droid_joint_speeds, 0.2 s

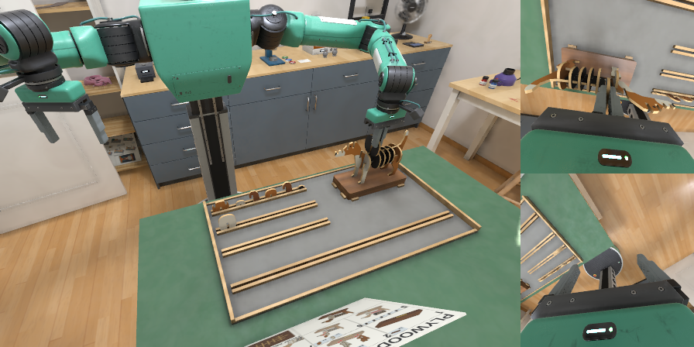R joints 99 74 -82 127 -78 102 -103, 427 -348 391, -1 0 -100, -39 -92 0, 110. L joints 48 79 -56 111 81 -86 30, 478 475 210, 0 0 -100, 1 -100 0, 6. Torso joints 760. Base. Camera 1040 -106 687, -74 23 -64, 32 95 -3

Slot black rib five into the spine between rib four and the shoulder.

[0.00, 0.00, 0.00, 0.00, 0.00, 0.00, 0.00, 0.00, -0.03, -0.01, -0.02, -0.01, -0.03, 0.05, 0.00, 1.00, 0.000, 0.000, 0.000, 0.00]
